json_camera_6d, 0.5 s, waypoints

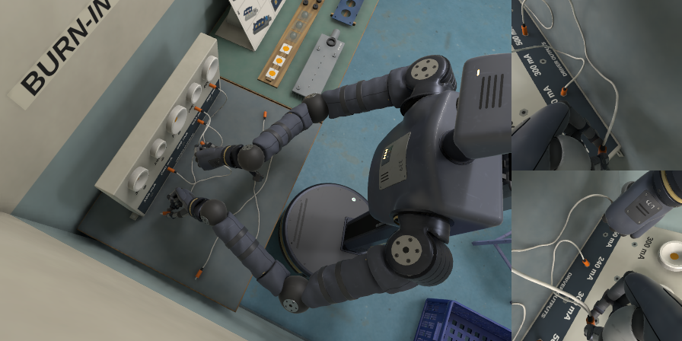R -164 -74 1019, -38 -57 73, -81 58 3, 1, tips 15 35 125, 16 57 126, 7 45 65, -10 42 58, -21 41 52. L -275 133 1023, -82 44 36, 8 72 -69, 0, tips 15 -36 124, 16 -58 126, 7 -45 65, -10 -42 58, -21 -41 53. Base. Camera 1105, 6 -33 -94
{"right": {"position": [-0.164, -0.074, 1.019], "rotation": [0.448, 0.583, 0.678, -0.811, 0.584, 0.034], "gripper": 0.001, "thumb": [0.015, 0.035, 0.125], "index": [0.016, 0.057, 0.126], "middle": [0.007, 0.045, 0.065], "ring": [-0.010, 0.042, 0.058], "little": [-0.021, 0.041, 0.052]}, "left": {"position": [-0.275, 0.133, 1.023], "rotation": [0.565, 0.535, 0.628, 0.082, 0.721, -0.688], "gripper": 0.000, "thumb": [0.015, -0.036, 0.124], "index": [0.016, -0.058, 0.126], "middle": [0.007, -0.045, 0.065], "ring": [-0.010, -0.042, 0.058], "little": [-0.021, -0.041, 0.053]}, "base": [0.000, 0.000, 0.000]}

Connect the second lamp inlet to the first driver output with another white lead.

{"right": {"position": [-0.217, -0.039, 0.990], "rotation": [0.597, 0.368, 0.712, -0.575, 0.816, 0.061], "gripper": 0.000, "thumb": [0.016, 0.048, 0.120], "index": [0.018, 0.042, 0.121], "middle": [0.007, 0.045, 0.063], "ring": [-0.010, 0.043, 0.056], "little": [-0.021, 0.042, 0.052]}, "left": {"position": [-0.291, 0.108, 1.030], "rotation": [0.492, 0.580, 0.649, -0.240, 0.807, -0.540], "gripper": 0.000, "thumb": [0.016, -0.043, 0.122], "index": [0.017, -0.050, 0.123], "middle": [0.007, -0.045, 0.065], "ring": [-0.010, -0.042, 0.058], "little": [-0.021, -0.041, 0.053]}, "base": [0.000, 0.000, 0.000]}
